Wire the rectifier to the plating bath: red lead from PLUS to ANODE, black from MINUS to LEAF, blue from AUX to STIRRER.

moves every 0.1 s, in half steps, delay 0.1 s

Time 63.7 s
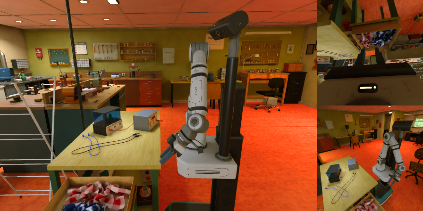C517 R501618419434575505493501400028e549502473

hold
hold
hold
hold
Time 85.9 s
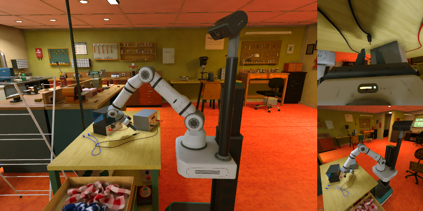C517 R452640558557574536447500585029e482532518

R500534500
R502526499
R502520499
R500514500
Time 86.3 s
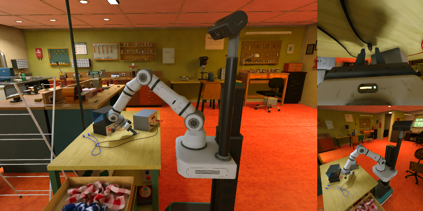C517 R452647558557574536447500585029e479536519

R500510500
hold
hold
hold
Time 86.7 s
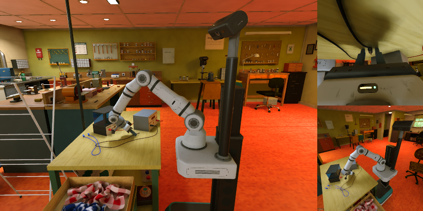C517 R452650558556574536447500585029e478537519

R500498500500500500471
hold
hold
R500500500
hold
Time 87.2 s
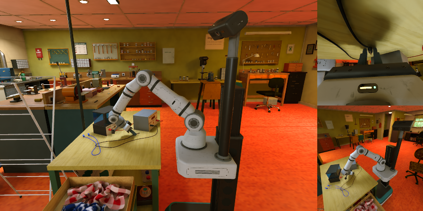C517 R452649558556574536447500585013e478537519

hold
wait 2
R500496500
R500490500
R500480500500498500500
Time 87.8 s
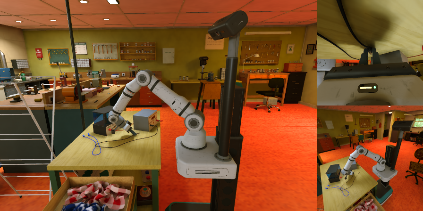C517 R452649558556574536447500585012e478537519

R500474500499494498500
R496470502499488498500
R495470502497482499500
R493470503497476497500
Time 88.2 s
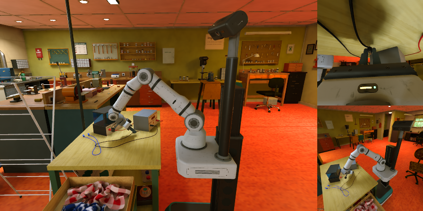C517 R451644558555574538442500582012e480534518

R490470502497472497500
R488474503496466495500
R488478503496462495500
R489482505496460495500
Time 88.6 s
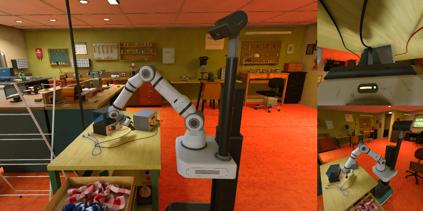C517 R449639559548574547427504568012e484530515

R488482503498462495500
R488484503498462495500
R486484504498460495500
R489482505498460495500
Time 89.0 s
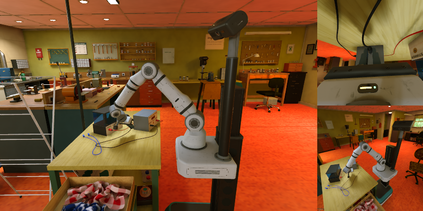C517 R447635560537574557412509546012e487525512

R487482506497460493500
R486486504497462493500
R485490505499462494500
R483492506499460494500
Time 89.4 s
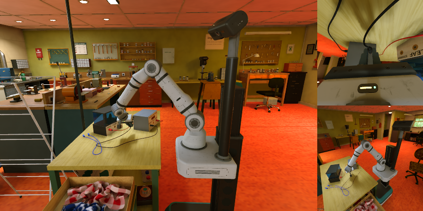C517 R444632561524574563403514520012e491521510

R483494506499460494500
R481496507499460494500
R481498507499460494500
R481498507501460493500
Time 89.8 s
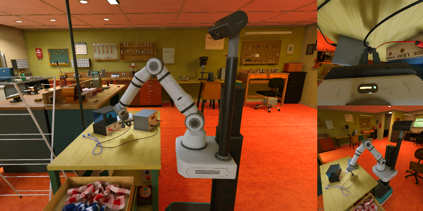C517 R441631562508573568402518493012e495519509

R481498507502462495500
R481500507502462495500
R481500507502460495500
R482502508502460495500
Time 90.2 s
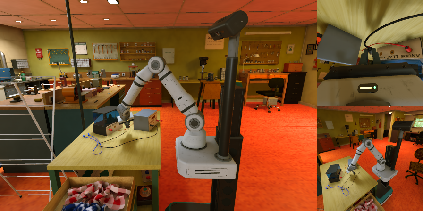C517 R437631563493572569408522467012e497517509

R482502508502460495500
R481504507504462494500
R481506507504462494500
R481508507505460496500
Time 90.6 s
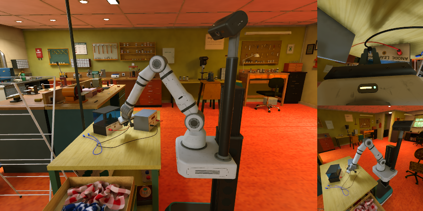C517 R433632565477572566422527444012e499516511

R483510506505460496500
R483510506505462496500
R483512506505464496500
R479516507503468497500
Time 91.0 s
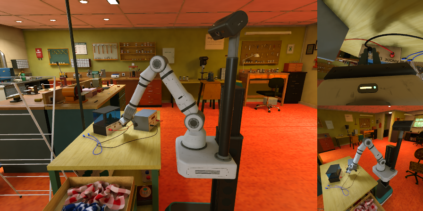C517 R429634566463571560440531426012e500516514

R478518510503472497500
R476520511502478499500
R476522511502484499500
R478520510
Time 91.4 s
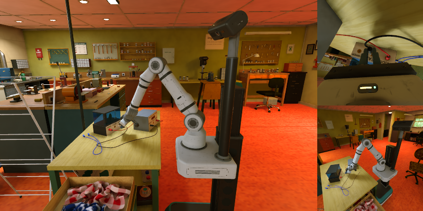C517 R425638568454570554455534417012e498518518

R482518508502496499500
R488514508
R494508505
R496504502
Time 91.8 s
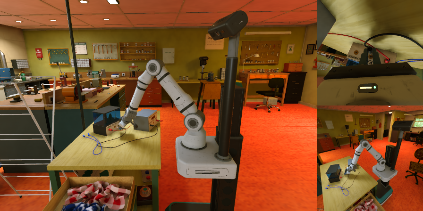C517 R422641570452570553457535416012e495521520

hold
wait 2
R498498501
R497496503
R494494505
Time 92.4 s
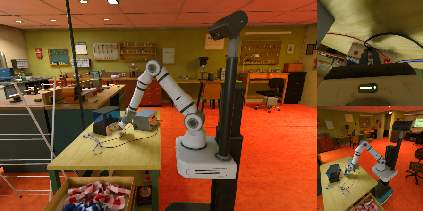C517 R421642570452570553457535416012e494522520

R494492505498500501500
R493492503
R493492503
R493494503501502502500
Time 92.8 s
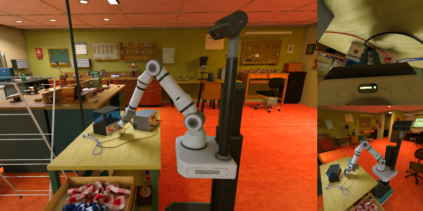C517 R420640571452570553457534416012e494522520

R491498504
R489500505
R490500507
R490498507
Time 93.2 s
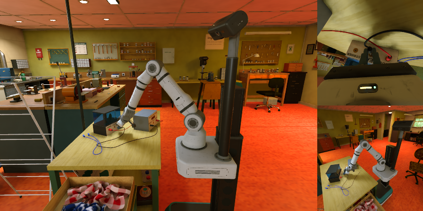C517 R418640571452570553456534417012e494522521

R490500507
R492500506
R495500504
hold
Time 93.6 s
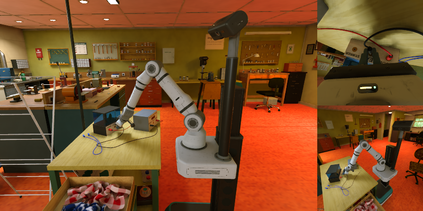C517 R416640572452570553457534416012e493523521

hold
R501500502
R499500503
R490500507500500500500
R479502512
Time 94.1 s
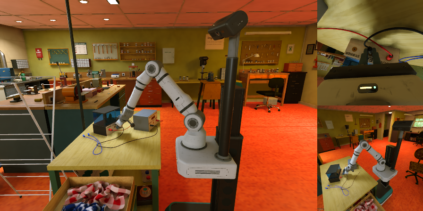C517 R416640573452570553457534416012e493523521

R469504519
R465506520501498502500
R469504519
R474504516
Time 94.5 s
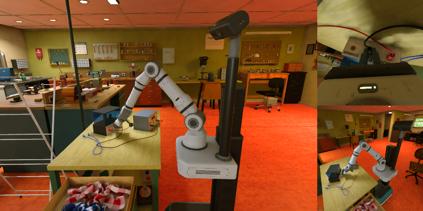C517 R412640574452571552457533416013e491525522

hold
hold
R492502506503500501500
R496500502502502499500
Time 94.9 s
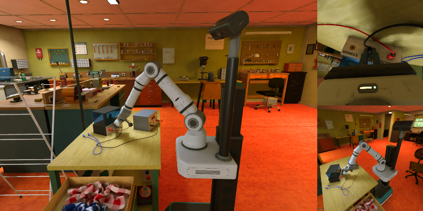C517 R411640575452571552457533416012e491525523

R487500506
R479502512501498502500
R477504513
hold
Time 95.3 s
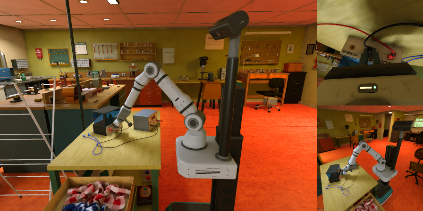C517 R411640575453571552457534416012e490526522

hold
R491500504501500502500
R499496498500500500500
R501496497
R501496497500500500500
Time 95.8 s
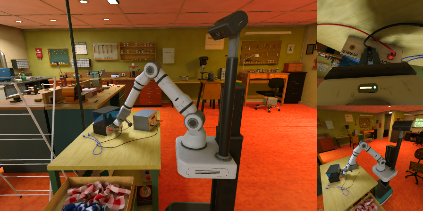C517 R411640575453571552457534416012e491525522

hold
hold
hold
R501498497500500500516
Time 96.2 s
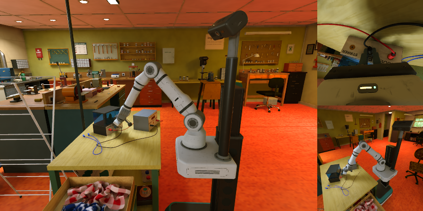C517 R411640575454571552457534416012e491525522

R502498499
hold
hold
R500500500
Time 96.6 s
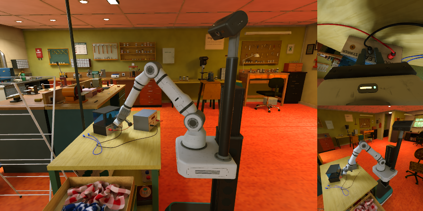C517 R411640575454572552457534416028e491525522

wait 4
R499498498
R501494497
R502488495
R504482489
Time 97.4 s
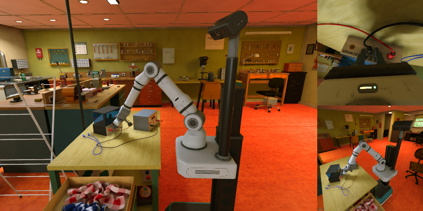C517 R411639574454571552457534416028e491525522

R502478481
R501478469498502501500
R496480453497506503500
R491480438495510504500
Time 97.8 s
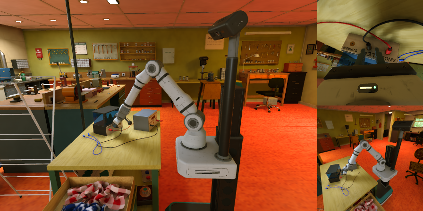C517 R412636571454572552457533416028e493522519

R487482423494512507500
R482488412493514508500
R474492409493518508500
R465494415491520509500
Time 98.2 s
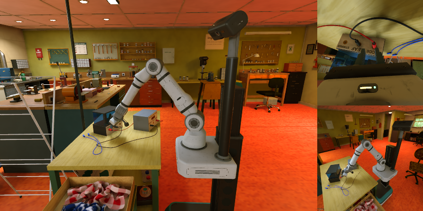C517 R409632556455572553449528419028e494520511

R453496436492520510500
R442496460492518512500
R430496490492518512500
R419496511492520512500
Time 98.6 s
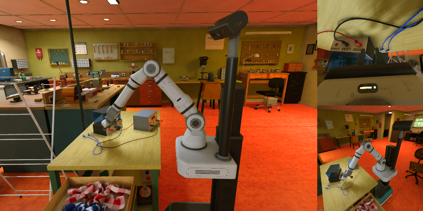C517 R400631543457572555436520425028e489523503

R410496534492520512500
R404496546494520511500
R403496553494518511500
R405498552495518513500
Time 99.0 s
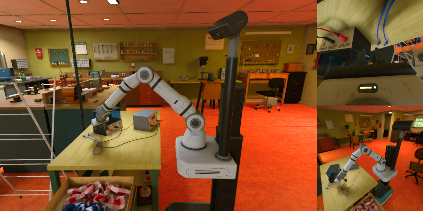C517 R383631548460571558425511434028e479532505

R414502548497516512500
R427506542498514510500
R444508532499510507500
R460508523499508507500
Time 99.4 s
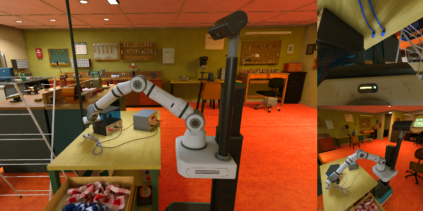C517 R366631557462570560418503443028e469546509

R475508513
R488506508
R495504504
hold
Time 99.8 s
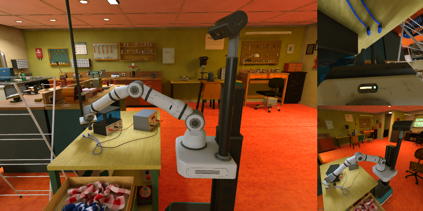C517 R360633561462570561415500447028e465553511

hold
hold
R502506499500502500500
R502514499
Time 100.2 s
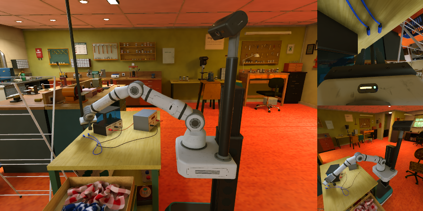C517 R360633561462569561416500446028e465554511

R502526499500504500500
R501536502500506500500
R501544502
R501544502500504500500
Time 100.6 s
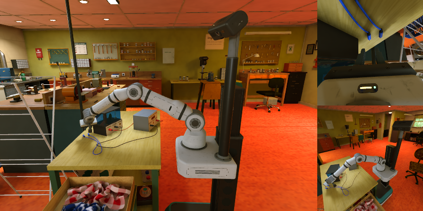C517 R360639561464569562414500449028e464557511

R503538501
R502532499
R500526500
R500520500
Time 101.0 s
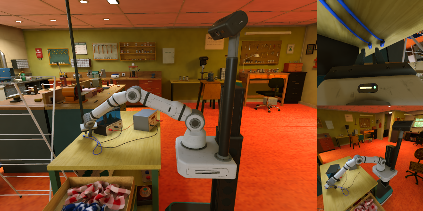C517 R360646561464569563413500450028e461561511

R500514500
R502508499
hold
hold
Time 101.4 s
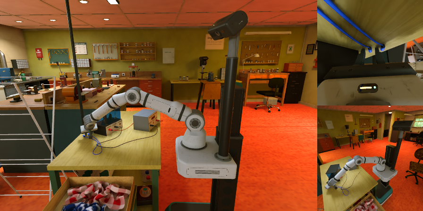C517 R360649561464569563413500450028e461563511

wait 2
R500500500498502501471
hold
R501500502500500500500
hold
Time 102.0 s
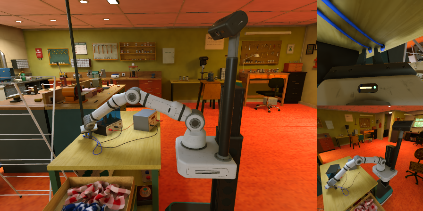C517 R360649561465570562413500451018e461563511

hold
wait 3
R500494500
R502488499
R506478495
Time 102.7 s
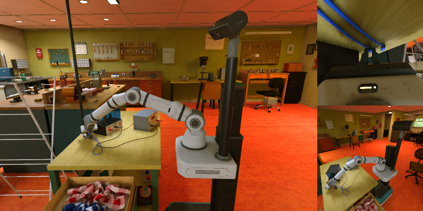C517 R360649561465570562413500451010e461563511

R514470492501498497500
R526462484503494497500
R540458477504492494500
R558452467507490490500
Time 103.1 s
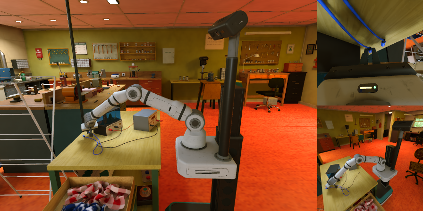C517 R362644560464569562414502449010e463557510

R572450460508488488500
R584452453509486485500
R591454449510484484500
R595456448512482483500
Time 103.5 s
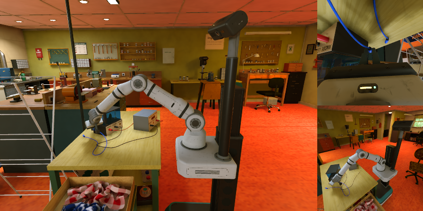C517 R376634552464569563419510442010e472541506

R595458452512482483500
R592464465510484484500
R587472482513484485500
R579484505513484485500
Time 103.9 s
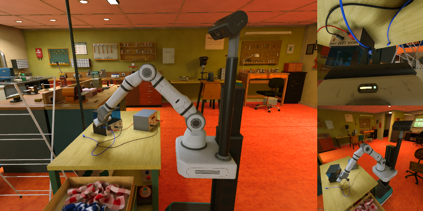C517 R394626543463568564429523434010e485526501

R574494528514484487500
R568508552514484487500
R563518575514482487500
R558524588514482487500
